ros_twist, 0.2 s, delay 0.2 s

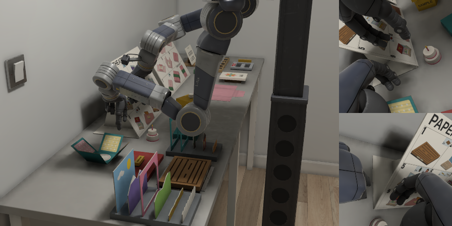R 409 31 166, -15 4 -99, 84 -52 -15, 44, tips 15 18 125, 24 76 126, 6 76 126, -10 40 66, -22 39 60. L 441 125 113, 0 -5 -100, -25 97 -4, 52, tips 15 -13 125, 24 -81 126, 6 -80 125, -10 -40 66, -21 -39 59. Base. Camera -156 1465 683, 28 -90 -35, -95 -30 0

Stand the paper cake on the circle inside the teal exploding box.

right_twist: {linear: {x: -0.158, y: -0.118, z: -0.051}, angular: {x: -0.14, y: -0.03, z: 0.43}}
right_gripper: {position: 0.037}
right_thumb: {thumb_x: -0.002, thumb_y: -0.018, thumb_z: 0.004}
right_index: {index_x: 0.000, index_y: 0.007, index_z: 0.002}
right_middle: {middle_x: 0.000, middle_y: 0.008, middle_z: 0.005}
right_ring: {ring_x: 0.004, ring_y: 0.005, ring_z: -0.001}
right_little: {little_x: 0.004, little_y: 0.000, little_z: -0.005}
left_twist: {linear: {x: -0.071, y: -0.138, z: -0.002}, angular: {x: -0.14, y: -0.04, z: -0.25}}
left_gripper: {position: 0.042}
left_thumb: {thumb_x: -0.002, thumb_y: 0.024, thumb_z: 0.002}
left_index: {index_x: 0.002, index_y: -0.015, index_z: -0.001}
left_middle: {middle_x: 0.000, middle_y: -0.016, middle_z: 0.001}
left_ring: {ring_x: -0.002, ring_y: -0.004, ring_z: 0.005}
left_little: {little_x: -0.001, little_y: -0.003, little_z: 0.007}
cmd_vel: {linear: {x: 0.000, y: 0.000}, angular: {z: 0.00}}
